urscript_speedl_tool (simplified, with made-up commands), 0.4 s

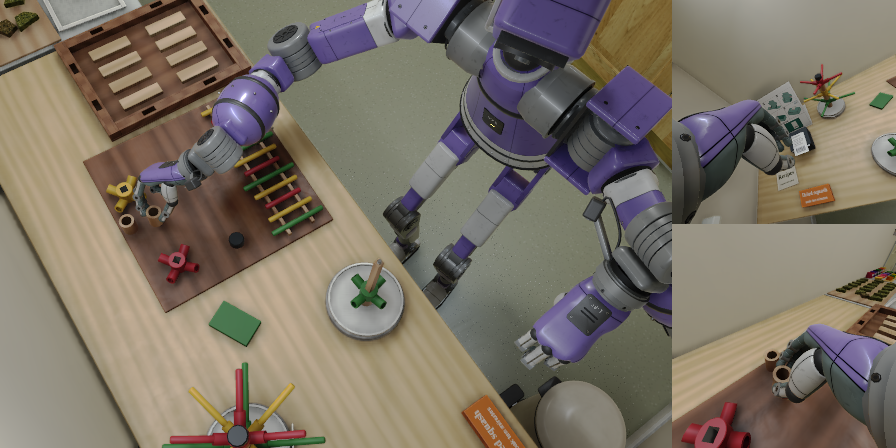R -298 1204 539, -23 85 -48, -91 0 42, 22, tips 15 27 124, 24 64 125, 6 66 125, -10 40 61. L 319 817 196, 0 100 0, 72 0 70, 14, tips 15 -32 124, 23 -61 125, 6 -61 125, -10 -40 66. Base. Camera 1266, 6 92 40, 100 -6 0

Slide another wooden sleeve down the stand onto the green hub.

right: speedl(in_tool([0.049, -0.217, -0.120, 0.44, 0.04, -0.77]), a=5)
right: rq_move(236)
right: set_thumb([-0.001, 0.001, 0.002])
right: set_index([0.000, 0.000, 0.000])
right: set_middle([0.000, 0.000, 0.000])
right: set_ring([0.000, 0.003, -0.010])
left: speedl(in_tool([0.000, 0.000, 0.000, 0.00, 0.00, 0.00]), a=5)
left: rq_move(218)
left: set_thumb([0.000, 0.000, 0.000])
left: set_index([0.000, 0.000, 0.000])
left: set_middle([0.000, 0.000, 0.000])
left: set_ring([0.000, 0.000, 0.000])
set_base([0.000, 0.000, 0.000])
